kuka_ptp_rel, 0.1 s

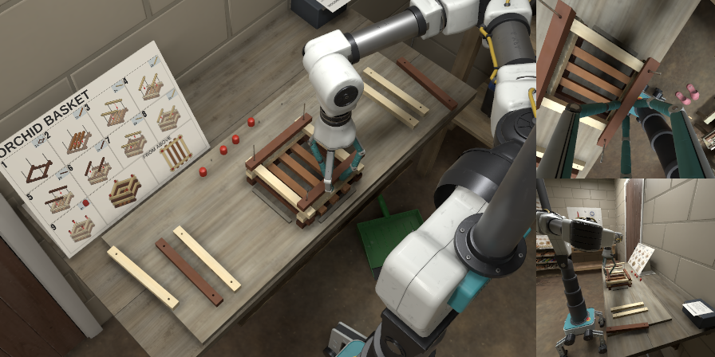R joints 79 55 -92 123 -97 85 68, 337 -157 113, -9 2 -100, -100 -1 8, 26, tips 0 -16 198, 17 11 199, -18 11 201. Torso joints 461. Base. Camera -75 430 1264, 38 -36 -85, -70 -71 -1

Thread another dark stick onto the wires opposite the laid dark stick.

PTP_REL {A1 -0.30, A2 -0.06, A3 -0.14, A4 -0.16, A5 -0.34, A6 -0.24, A7 -0.05}
GRIP(10.9)
